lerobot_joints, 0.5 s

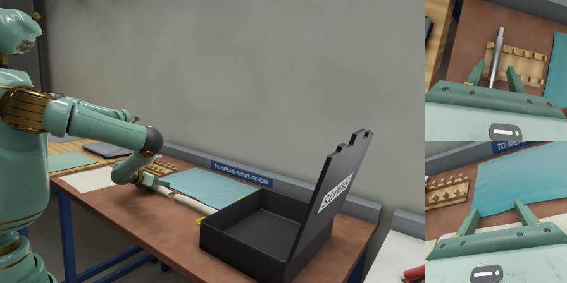R joints 80 26 -122 98 17 -86 -34, 575 -132 23, 91 0 -41, -1 -100 0, 78. L joints 87 23 -95 76 71 -72 85, 668 130 99, 57 1 -82, 0 -100 -1, 48. Torso joints 327. Base. Camera -206 -1066 509, 75 62 -24, 65 -76 4
{"right_j1.pos": 80.0, "right_j2.pos": 26.2, "right_j3.pos": -122.1, "right_j4.pos": 98.3, "right_j5.pos": 17.4, "right_j6.pos": -86.2, "right_j7.pos": -33.5, "right_grip.pos": 71, "left_j1.pos": 87.1, "left_j2.pos": 23.1, "left_j3.pos": -95.2, "left_j4.pos": 75.5, "left_j5.pos": 71.0, "left_j6.pos": -71.8, "left_j7.pos": 84.6, "left_grip.pos": 44, "t1.pos": 327.1, "forward.pos": 0.0, "left.pos": 0.0, "turn_left.pos": 0.0}

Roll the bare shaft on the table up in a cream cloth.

{"right_j1.pos": 79.8, "right_j2.pos": 25.6, "right_j3.pos": -122.3, "right_j4.pos": 96.8, "right_j5.pos": 17.1, "right_j6.pos": -85.0, "right_j7.pos": -33.8, "right_grip.pos": 71, "left_j1.pos": 87.1, "left_j2.pos": 23.0, "left_j3.pos": -95.2, "left_j4.pos": 75.4, "left_j5.pos": 71.0, "left_j6.pos": -71.7, "left_j7.pos": 84.4, "left_grip.pos": 44, "t1.pos": 326.8, "forward.pos": 0.0, "left.pos": 0.1, "turn_left.pos": 0.0}
